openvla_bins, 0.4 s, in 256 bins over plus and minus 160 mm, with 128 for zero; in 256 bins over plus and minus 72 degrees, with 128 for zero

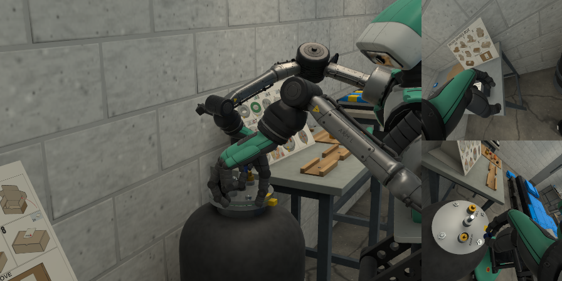R 99 73 1438, 3 96 26, 77 -19 61, 9, tips 16 34 125, 24 58 126, 6 57 125, -10 41 59, -21 41 54. L 57 106 903, 4 96 26, 98 1 -18, 44, tips 15 -17 125, 24 -76 125, 6 -77 125, -10 -40 66, -22 -39 60. Base. Camera 567, -3 -97 -26

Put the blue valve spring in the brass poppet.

128 128 128 128 128 128 0 128 128 128 128 128 128 128 128 128 128 128 128 128 128 128 128 128 128 128 128 128 117 128 128 128 128 128 128 128 128 128 128 128 128 128 128 128 128 134 128
